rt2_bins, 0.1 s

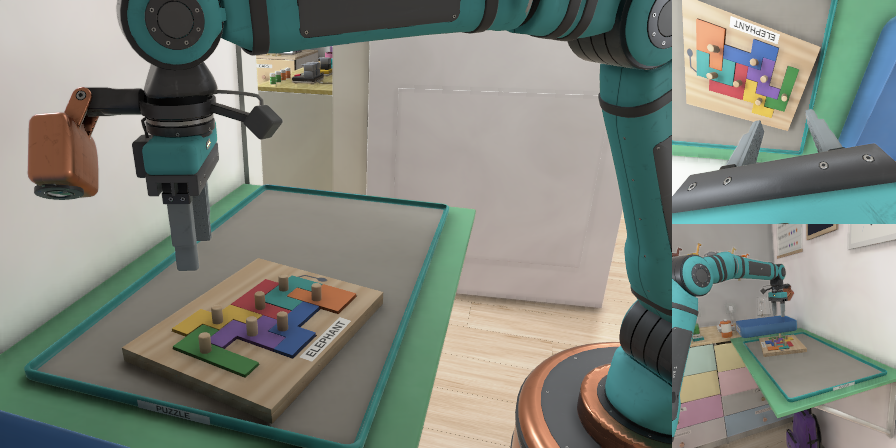R 776 368 163, 0 0 -100, -12 99 0, 60. Camera 579 888 416, 8 -91 -40, -100 -9 0

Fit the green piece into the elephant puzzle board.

1 128 128 128 128 128 128 117
